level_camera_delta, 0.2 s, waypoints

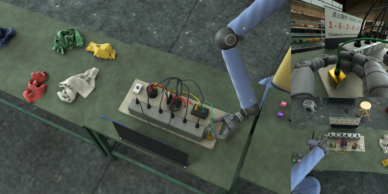R 228 1681 634, -89 13 -43, -44 -4 90, 2, tips 0 -15 158, 15 8 159, -15 11 159. Base. Camera 2623, -8 88 47, 100 9 0

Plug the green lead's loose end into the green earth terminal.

R500501500500500500498t500518487i500485491m500485492 B500500500
